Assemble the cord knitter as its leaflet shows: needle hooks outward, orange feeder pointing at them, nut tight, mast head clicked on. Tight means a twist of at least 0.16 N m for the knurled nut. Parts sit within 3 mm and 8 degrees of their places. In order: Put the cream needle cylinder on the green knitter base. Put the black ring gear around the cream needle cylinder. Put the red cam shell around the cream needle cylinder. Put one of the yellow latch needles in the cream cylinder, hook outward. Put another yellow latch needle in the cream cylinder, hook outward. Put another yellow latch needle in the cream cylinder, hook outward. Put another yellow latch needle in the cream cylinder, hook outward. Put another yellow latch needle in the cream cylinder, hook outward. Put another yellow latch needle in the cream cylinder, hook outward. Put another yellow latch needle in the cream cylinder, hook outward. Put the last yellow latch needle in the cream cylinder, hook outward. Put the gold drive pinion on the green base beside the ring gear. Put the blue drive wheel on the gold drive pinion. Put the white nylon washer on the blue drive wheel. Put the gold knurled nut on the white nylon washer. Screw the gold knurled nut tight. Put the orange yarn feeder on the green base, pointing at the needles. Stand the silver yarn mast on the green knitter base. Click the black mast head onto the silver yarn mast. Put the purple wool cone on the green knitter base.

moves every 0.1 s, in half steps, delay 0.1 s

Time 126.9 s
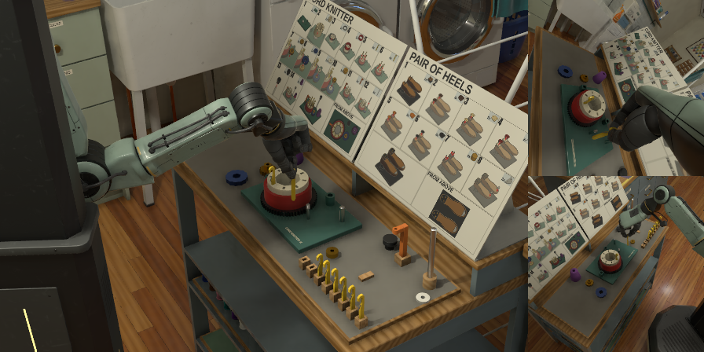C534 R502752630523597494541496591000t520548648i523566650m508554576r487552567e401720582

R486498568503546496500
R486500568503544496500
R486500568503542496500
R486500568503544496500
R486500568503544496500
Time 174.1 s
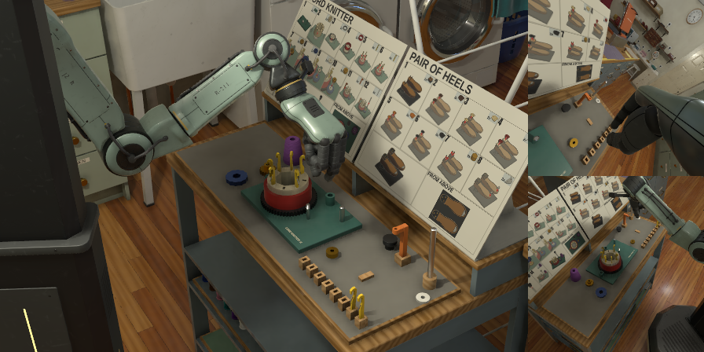C534 R520741596496600492570497428001t519541649i522571650m508552589r486549580e422714592

R527544380506524494500
R525558385504522495500
R524570392504520495500
R522580400503520494500
R518584414503518494500
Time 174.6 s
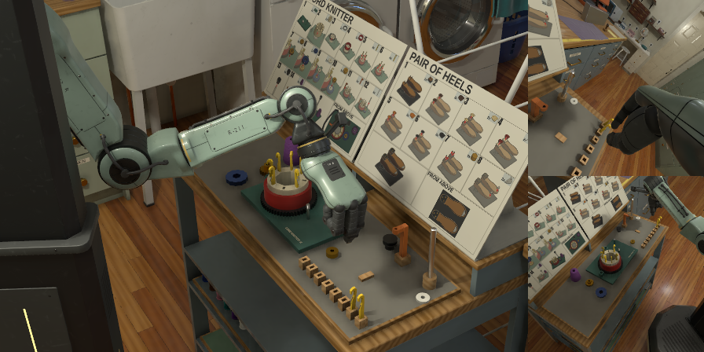C534 R527758566498600499553500415001t519541649i522571650m508552589r486549580e424714582

R511572440502512495500
R507554467
R503528489499502498500
R500508500
hold
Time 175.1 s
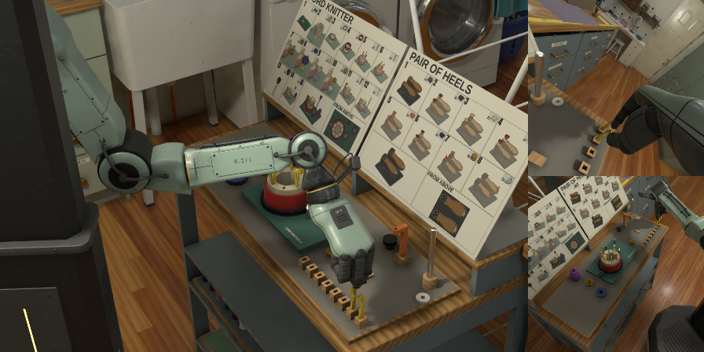C534 R529770557499600500548501412001t519541649i522571650m508552589r486549580e425714579

hold
R503512496
R505524493
R503528494
R501524497
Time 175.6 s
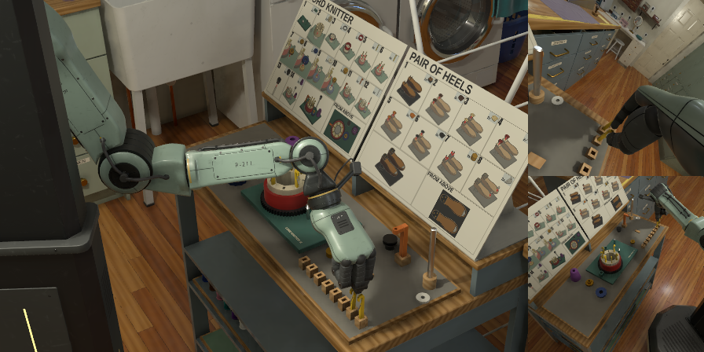C534 R530774556499600500548501412001t519541649i522571650m508552589r486549580e426713579

R500514500
R498504501
Ri499502500
hold
Rt500502500i500500501
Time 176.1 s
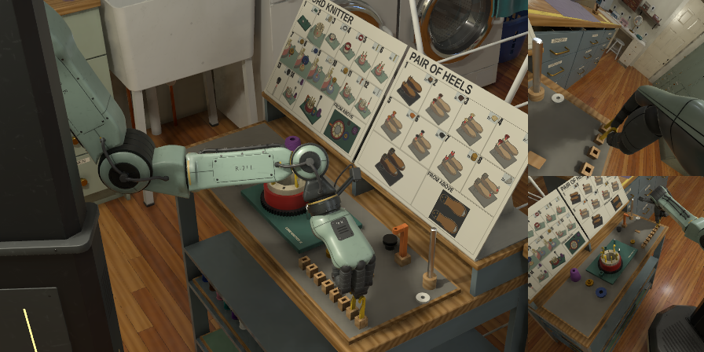C534 R530776556500600500548500412001t519541649i521570650m508552589r486549580e425713579

Rt500505500i500497501
Rt500505500i500496500
Rt500505500i501493500
Rt500505500i501494500
Rt500502499i500497499
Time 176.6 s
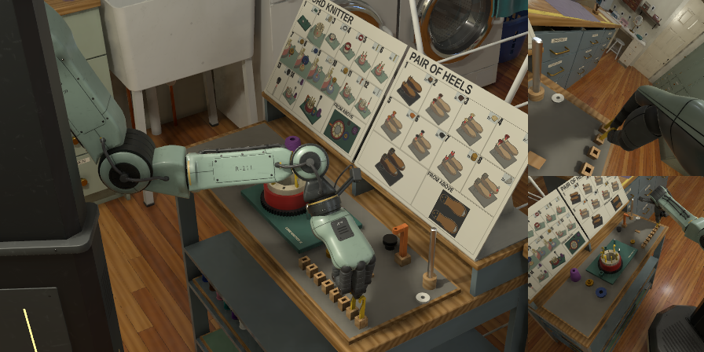C534 R530776556500600500548500412000t519546649i522566651m508552589r486549580e425713579

R500496500t501507498i501493497m500500498r500500498
R500478500t502511495i502490495m500500496r500500496
R498458505500498500500t501512496i502489496
R491444530500492500500t501512496i502488496m500500496r500500496
R479438559500486500500t501511497m500500496r500500497
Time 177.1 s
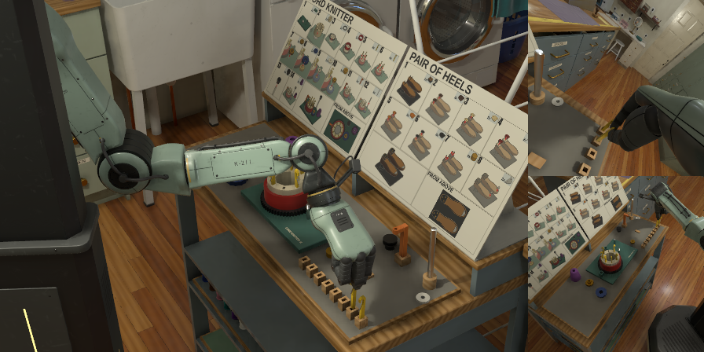C534 R529768558500600500550500414000t519548648i522566650m508552585r486549576e424714580

R468442585499482498500m500500496r500500497
R463450601497478499500m500500496r500501497
R460460612498474501500
R460470616500474500500m500500496r500501497
R458478617500474500500
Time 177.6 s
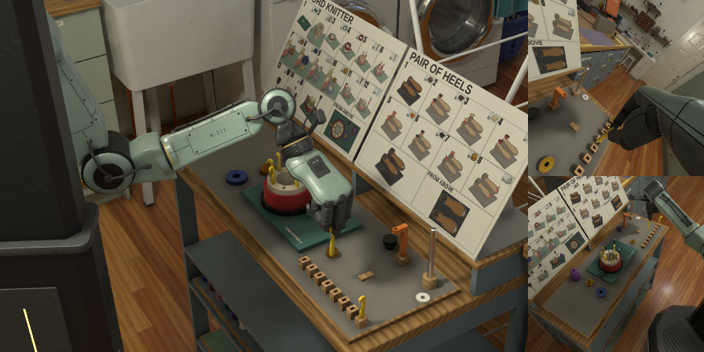C534 R519755585502600498567497426000t519547648i522565650m508552579r486550571e412718585

R456482618500474500500m500501497r500501497
R457488620500472500500
R457494620501472502500
R457498620501474502500t503511497m500501499r500501499
R457500620502474499500
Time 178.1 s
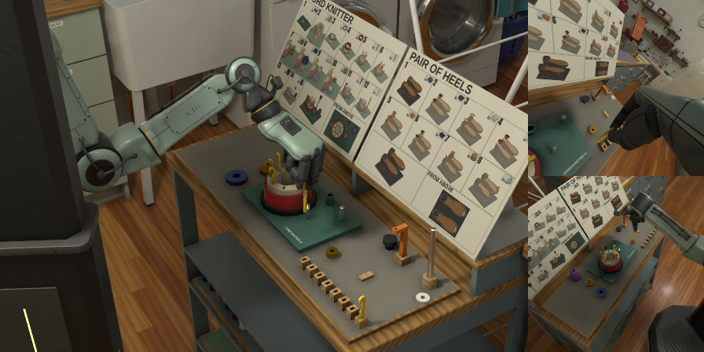C534 R507752618503600497583496445000t519547649i522565650m508554576r486551568e405719590

R458502617502472499500
R461504606502474499500
R471512578502482499500
R482520548501490502500
R492516523501494502500
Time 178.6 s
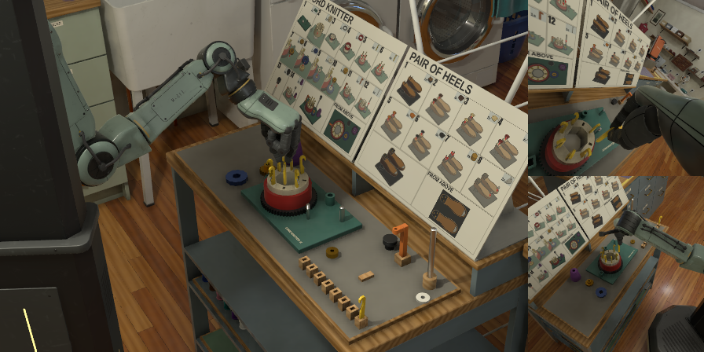C534 R497754642505600497592495462000t519547649i522565650m508554575r486552568e403719594

R499506507
hold
hold
R500504500501504497500
R500510500500510496500
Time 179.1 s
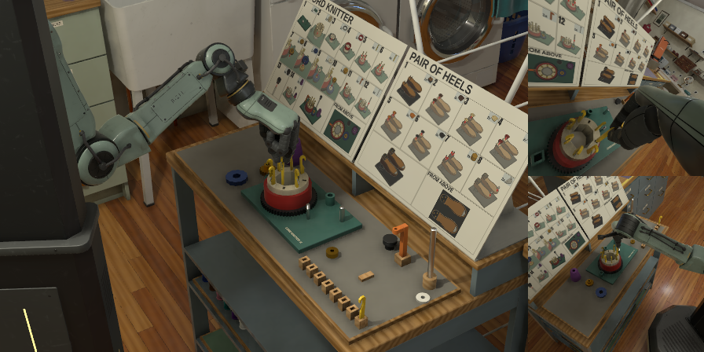C534 R497755642506600498592494462000t519547649i522565650m508554575r486552568e403719594

R500510500
R500506500
R499504498
R499506498
R500508500
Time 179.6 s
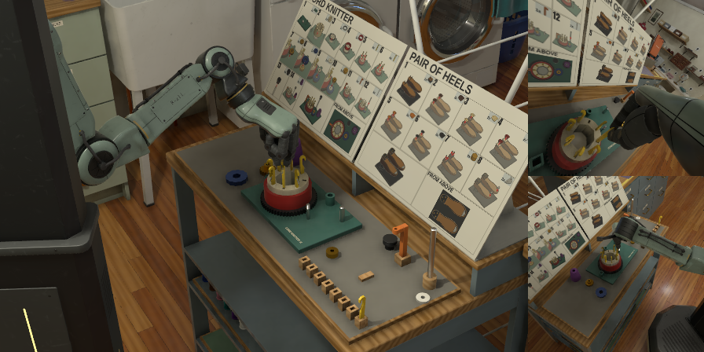C534 R497757642507600498591493459000t519547649i522565650m508554575r486552568e402719594

R500508500
hold
hold
hold
R500516500
R500532500
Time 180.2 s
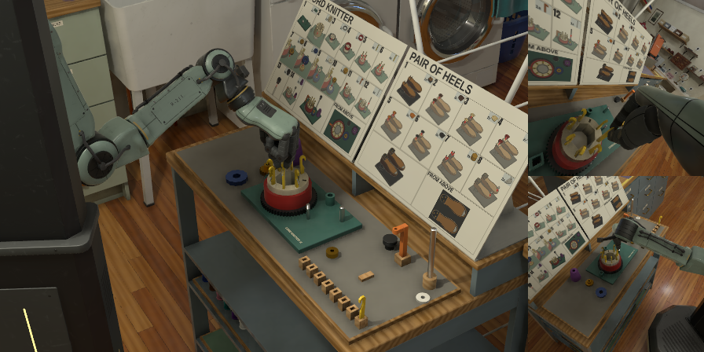C534 R497759642507600498591493459000t519547649i522565650m508554575r486552567e402719594

R498534501
R498526501
R500514500
hold
R500500500
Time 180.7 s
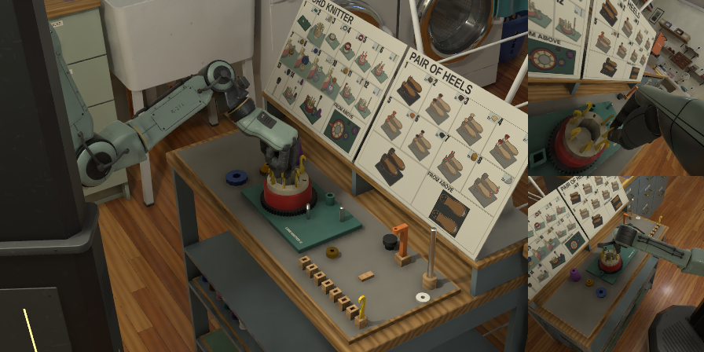C534 R497765642507600498591493459000t519547649i522565650m508554575r486552567e402719593

hold
Rt502508497i502491497
Rt500503499i500497499
Rt500499500i500501500
hold
Rt500499500
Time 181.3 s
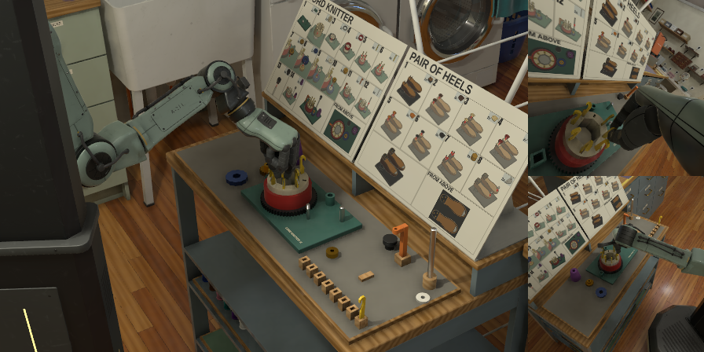C534 R497765642507600498591493459000t519546649i522567651m508554575r486552567e402719593

Ri500501500
Rt500497500i499503500
Rt501495500i499505500m500498503r500499503
Rm500499505r500499506
Rt500498500i500502500m500499509r500499506
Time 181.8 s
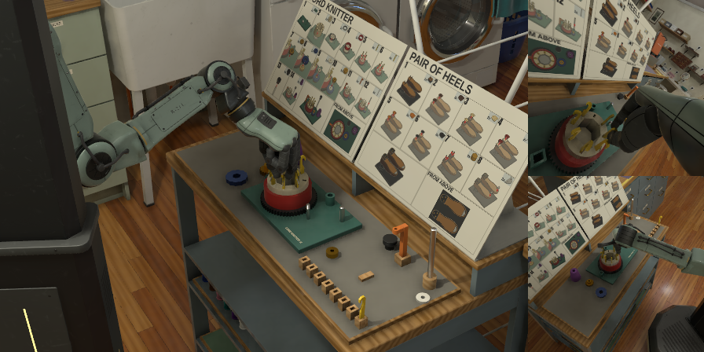C534 R497765642507600498591493459001t520541649i521571651m508553578r486551570e402719593

R500498500m500500508r500499507
R500488500m500500504r500499506
R500478500m500500503r500498505
R500476500m499500503
R499480498498500501500
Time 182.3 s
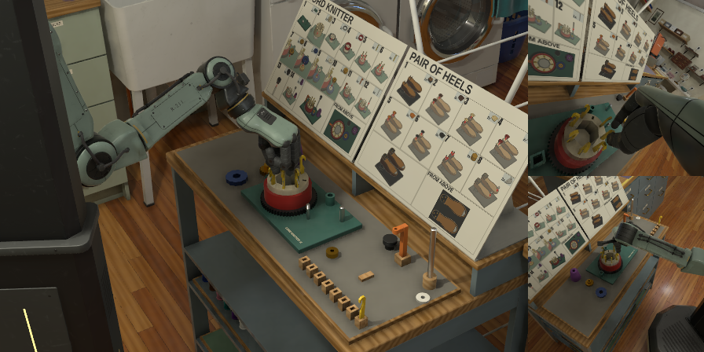C534 R497762642507600498591493459002t519541649i521572651m508552587r486548579e402719594

R500488500m500500503
hold
Rm500500501
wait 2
R500498500
Re501512502
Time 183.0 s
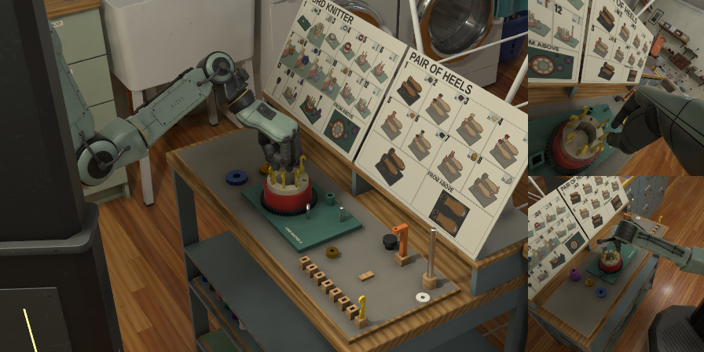C534 R497760642506600497591493459002t519541649i521572651m508552590r486548579e402719594

R500498500e504522503
Re504528503
Re505530504
Re506534506
Re508536507
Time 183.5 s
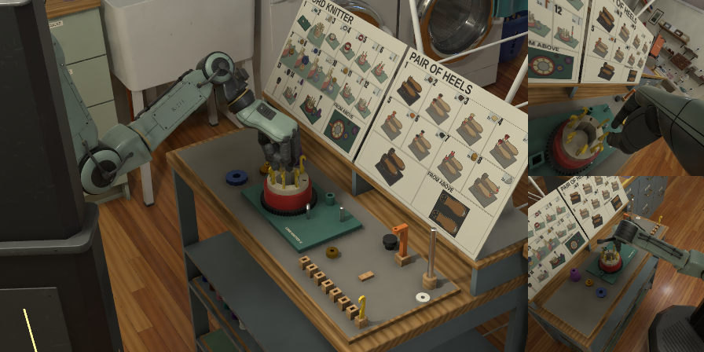C534 R497760642506600497591493459002t519541649i521572651m508552590r486548579e403726595

Re508536507
R500500500e509534509
Re508532507
Re508526507
R500500500e506520506
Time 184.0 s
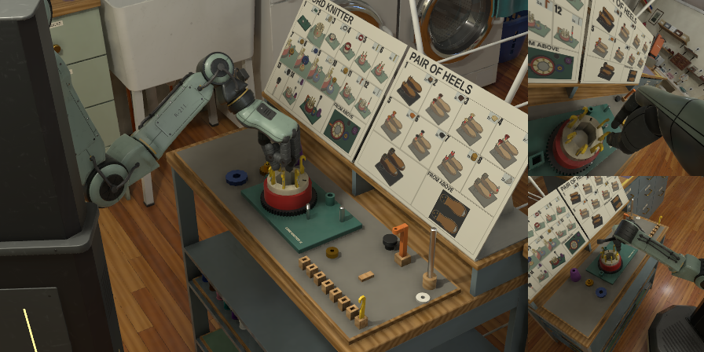C534 R497760642506600497591493459002t519541649i521572651m508552590r486548579e405735597

R500502500e505514504
Re502508504
hold
hold
R500500496500502500500
R508494476500506500500
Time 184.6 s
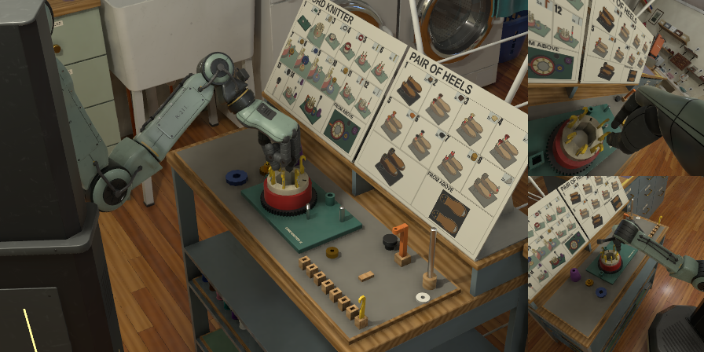C534 R497760642506600497591493459002t519541649i521572651m508552590r486548579e406737598

R519488451500510500500
R530482423501514502500
R536478402501518502500
R541480393501522502500
R541484390501522502500
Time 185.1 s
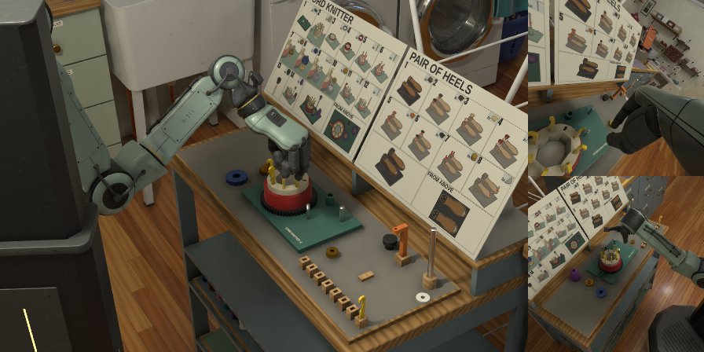C534 R505756623505600498585495447002t519541649i521572651m508552590r486548579e410737594

R542490387501522502500
R542494387499522503500
R542500387498522501500
R543506389500522500500
R540514388500522500500
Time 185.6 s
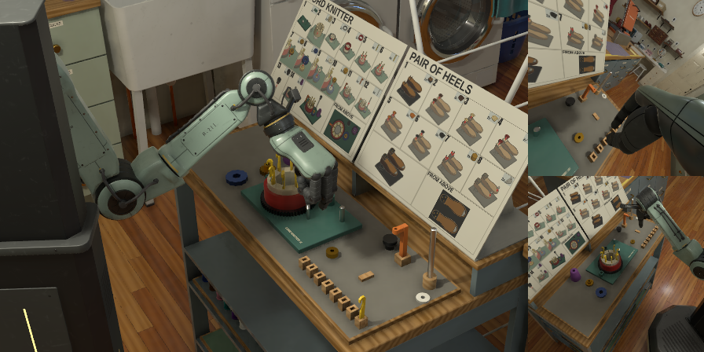C534 R517754592502600499572498431002t519541649i521572651m508552590r486548579e418736588

R540518388500524500500
R541526390500522500500
R542532392500522500500
R539538398500520500500
R534542410500518500500
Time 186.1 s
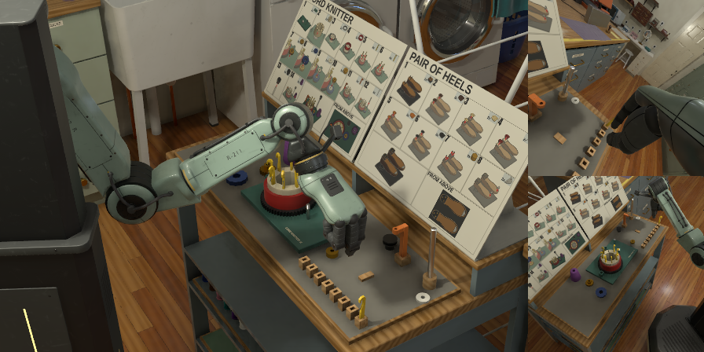C534 R528761562500600500556500417002t519541649i521572651m508552590r486548579e428732580

R523544436500512500500
R514538466499506498500
R505522488
R500508500497502499500
hold
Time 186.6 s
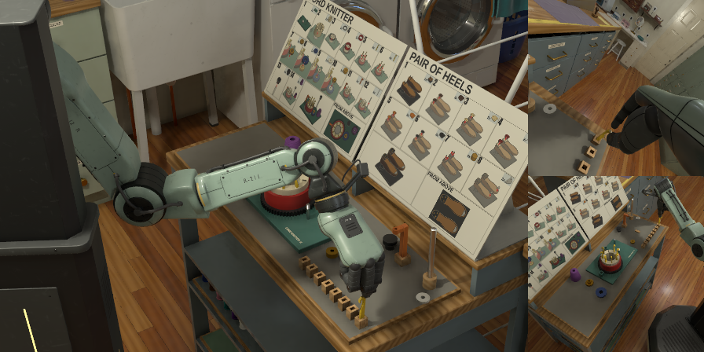C534 R533770550499600501549501413002t519541649i521572651m508552590r486548579e430731577

R501500502
hold
hold
R503510496
R505522493
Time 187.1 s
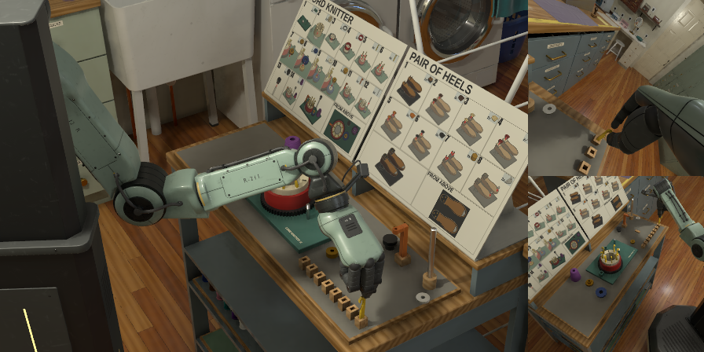C534 R533771550500600500549500413002t519541649i521572651m508552590r486548579e430731577

R503528494
R502526499
R498516501
hold
hold
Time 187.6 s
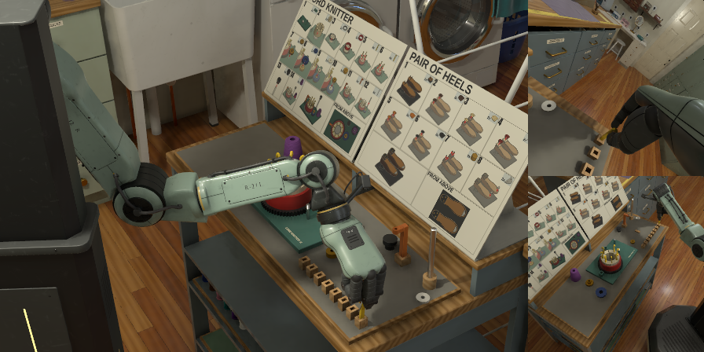C534 R534776549499600500549500413002t519541649i521572651m508552590r486548579e430731577

hold
Rt500502500i500497500
Rt500506500i500494500
Ri500493500
Rt500505500i501493500
Rt500501499i500496499
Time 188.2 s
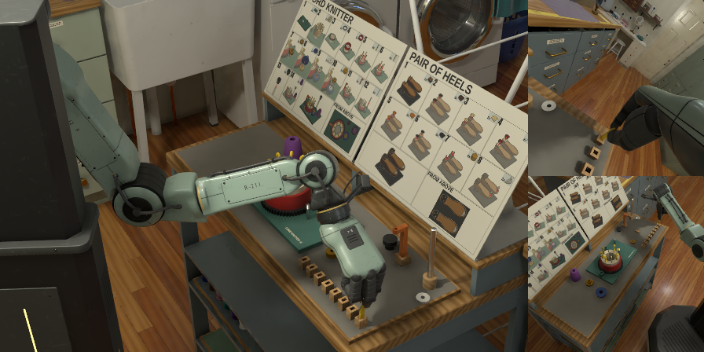C534 R534776549500600500549500413000t519545649i522567651m508552590r486548579e430731577

Rt501505498i501493497m500500499r500500499
R500496500t501511496i501491496m500500496r500500497
R500478500t502516495i501492497r500500496
R500458504500498500500t502517495m500500496
R494448528500484500500t502515496i501494497m500500496r500500497
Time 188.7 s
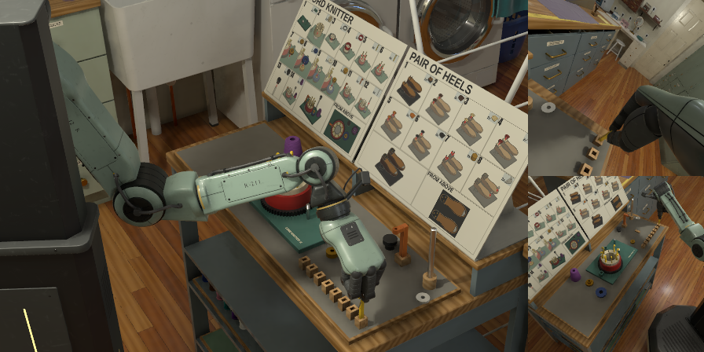C534 R534771550500600500549500413000t519544649i522562650m508552585r486548576e430731577

R488444554500464500500i501494497r500500497
R480446583499446498500t503514496i501494497m500500496r500500497
R475450603499434498500i501494497m500500496r500501497
R474460613500428500500i501494497r500501497
R473468616500424500500i501494497m500500497r500501497
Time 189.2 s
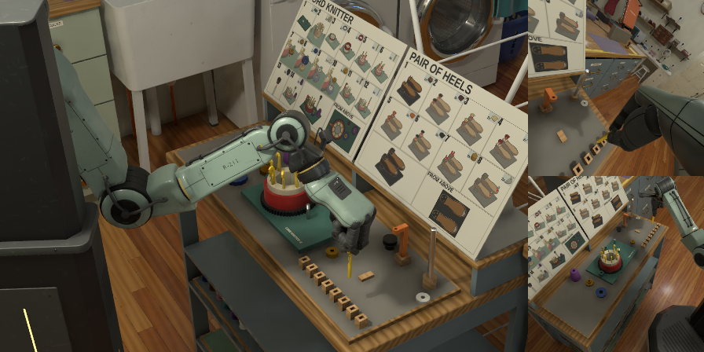C534 R528757573501600499586498449000t518544649i522562650m508553579r486549571e421735581

R474476618502422499500i501494497m500501497r500501497
R473480620502422499500
R473484620502422499500
R473488620504422498500t504515495i501494497r500502499
R473494620504422500500
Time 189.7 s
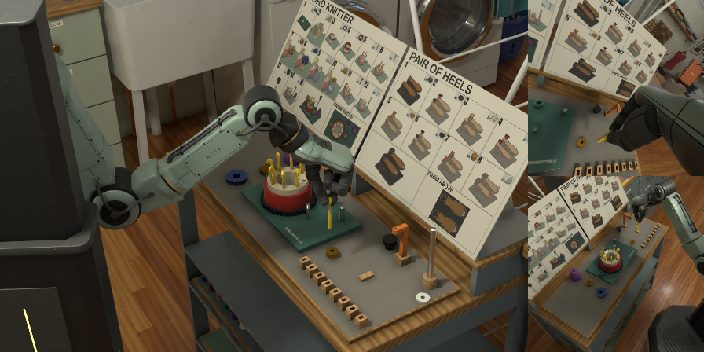C534 R520752606503600499598497520000t519544649i522562650m508554576r486550568e415737583

R474498622504420500500
R474500622504420500500
R473502620504422500500
R476500612504426500500
R478502600503434501500
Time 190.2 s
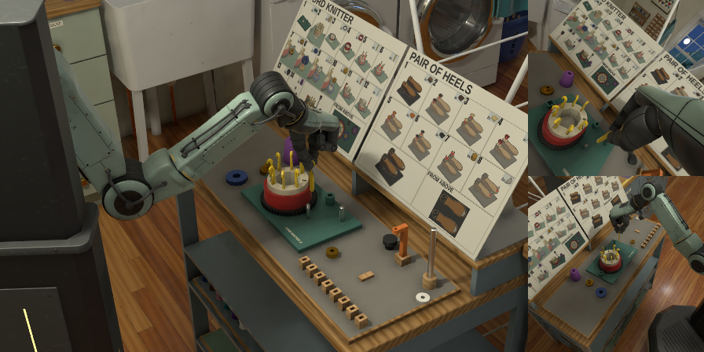C534 R513752638503600503559496581000t519544649i522562650m508554576r486552567e423734589

R485512574503452501500
R491520543505472502500
R496514518505488502500
hold
R500502500500500500500
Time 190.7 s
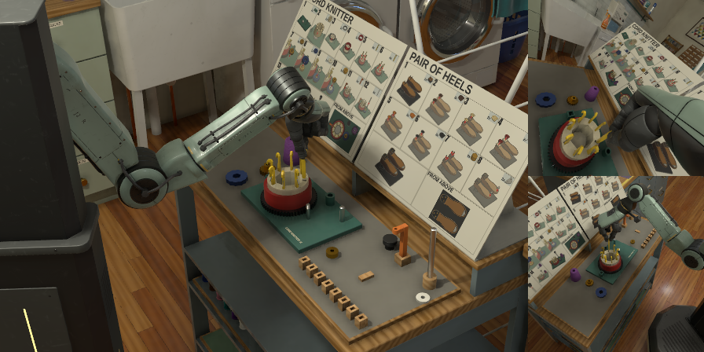C534 R510754649502600505537495593000t519544649i522562650m508554576r486552567e427732592

hold
hold
R500504504498508501500t505515495i501495497m500501499
R502508508497516504500
R501506506498512501500
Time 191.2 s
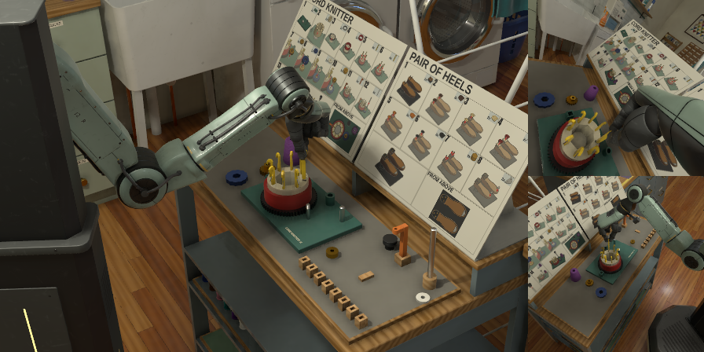C534 R510756650500600504543497590000t520544649i522562650m508554576r486552567e426732593

hold
R500502500
R500504500500500500500
R500506500
R500506500
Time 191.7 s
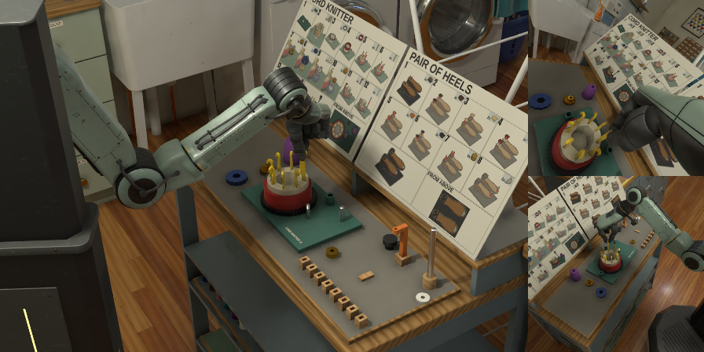C534 R510757651501600503544497590000t520544649i522562650m508555575r486552567e426732593

R500508500
R500508500
hold
hold
hold
R500516500
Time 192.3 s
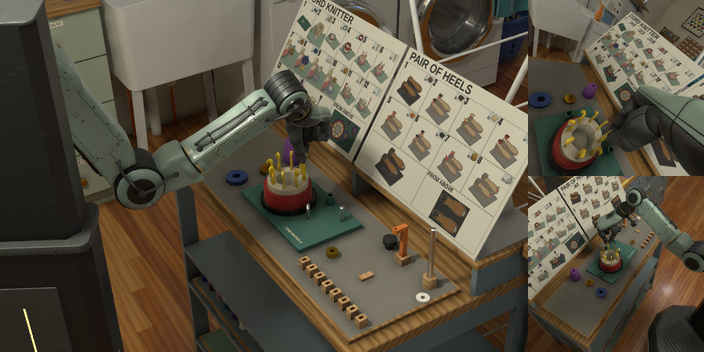C534 R510758651501600503544497590000t520544649i522562650m508555575r486552567e425732592

R500532500
R498534501
R498526501
R499516498
hold
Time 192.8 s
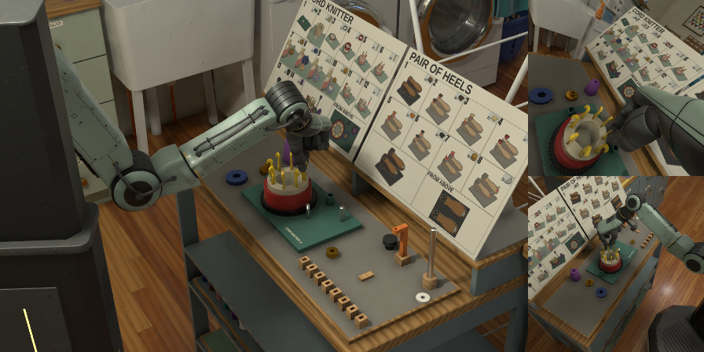C534 R510765651501600503544497590000t520544649i522562650m508555575r486552567e423733592

hold
hold
Rt503512497i501496499
Rt501504499i500499500
Rt500499500i500501500
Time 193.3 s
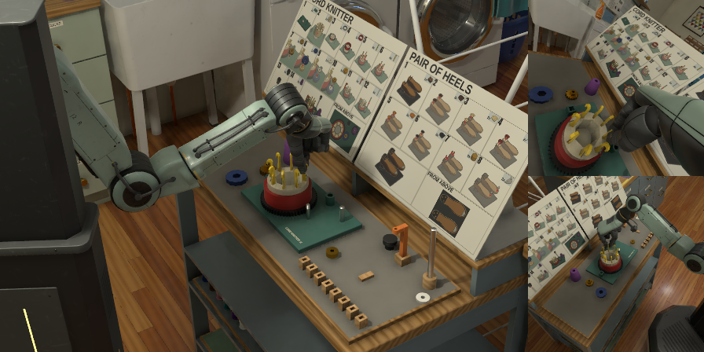C534 R510765650501600503544497590000t520544649i523563651m508555575r486552567e423733592

hold
Rt500499500
Rt501500500i500503501
Rt501498499i499506501
Rt501495499i498512501m500499504r500499503
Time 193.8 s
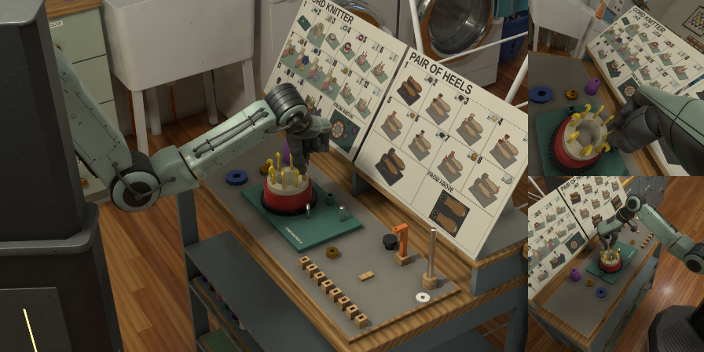C534 R510766650501600503544497590000t520540649i523563651m508555575r486552567e423733592

Rt500494499i497515500m500499507r500499506
Rt499497500i498511500m500500507r500499506
Rt499500500i500501499m500500503r500499507
Rm500498505r500499506
Rt500501500m500498505r500498505
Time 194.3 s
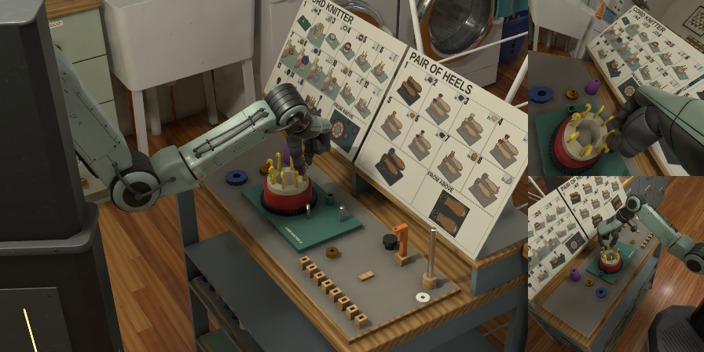C534 R510766650501600503544497590007t519537648i521573650m508553583r486550577e423733592

hold
Rm500500503
Rm500501502
Rt500501500
Rt500502500
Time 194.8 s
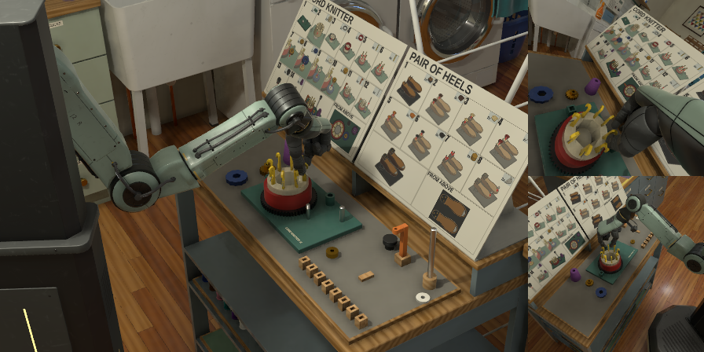C534 R510766650501600503544497590005t519537648i521572650m508552589r486548579e423733592

Rt500503500
Rt500503500
R500498500
R500488500
R500478500
R500476500
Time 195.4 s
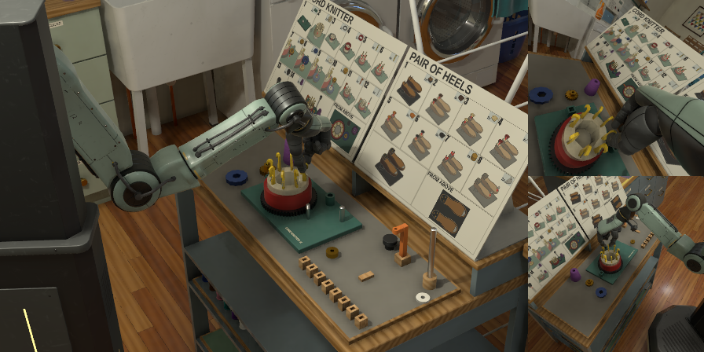C534 R510763650501600503544497590002t519541648i521572650m508553589r486548579e424733592

R498480501
R498488501
hold
hold
hold
